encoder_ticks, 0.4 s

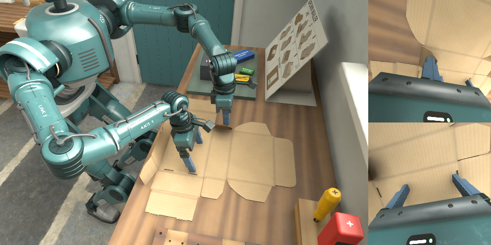R joints 78 39 -86 101 67 -79 56, 513 -145 767, 27 3 -96, 12 -99 0, 109. L joints 92 4 -97 59 -89 78 -118, 578 -10 810, 13 -6 -99, 12 -99 8, 0. Torso joints 255. Base. Camera 688 -669 1430, -27 67 -69, 94 34 -4
2936,2488,1068,3195,2811,1146,2689,109,3095,2098,944,2716,1039,2935,705,0,255,0,0,2048

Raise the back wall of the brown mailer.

2928,2484,1059,3187,2806,1150,2682,110,3112,2079,925,2633,1021,2962,645,0,254,0,0,2048
